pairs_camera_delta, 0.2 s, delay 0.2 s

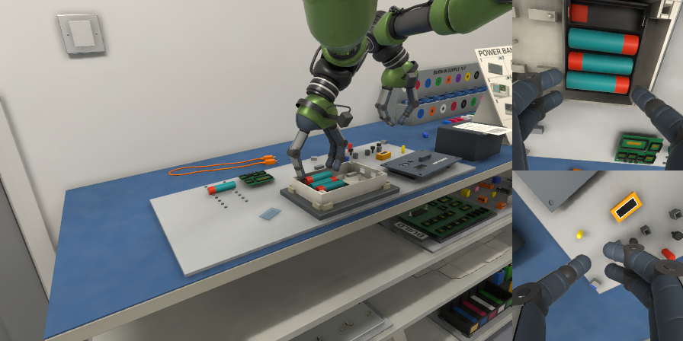R 381 -139 849, 7 93 36, -100 7 1, 12, tips 0 -15 145, 12 14 146, -12 14 146. L 130 -7 664, 8 93 36, -88 24 -41, 66, tips 0 42 145, 12 -41 147, -12 -41 147. Base. Camera 308, -7 -93 -36

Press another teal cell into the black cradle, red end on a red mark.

R: position x=+0 y=+0 z=+0 grip=+1 thumb thumb_x=+0 thumb_y=-1 thumb_z=+0 index index_x=+0 index_y=+0 index_z=+0 middle middle_x=+0 middle_y=+0 middle_z=+0 | L: position x=+32 y=-18 z=+15 rotation rx=+2.7 ry=+1.7 rz=-4.9 grip=-1 thumb thumb_x=+0 thumb_y=-1 thumb_z=+0 index index_x=+0 index_y=+0 index_z=+0 middle middle_x=+0 middle_y=+1 middle_z=+0 | base forward=+0 left=+0 turn_left=+0.0
